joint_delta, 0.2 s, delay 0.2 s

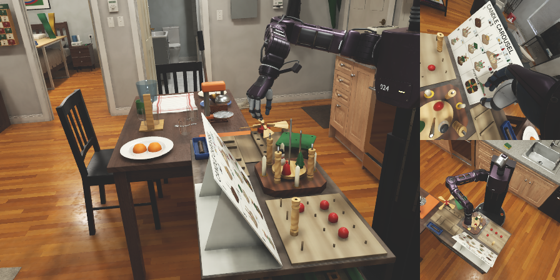R joints 110 48 -108 109 79 -63 51, 513 -136 258, -13 -4 -99, 96 26 -14, 23, tips 12 22 105, 20 57 105, 5 57 106, -8 33 55, -18 32 49. Torso joints 756. Base. Camera 1050 709 617, -35 -84 -40, -91 41 -5

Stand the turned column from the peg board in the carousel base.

R441349523449440538562501t500499500r500500499l500500499 B500500500
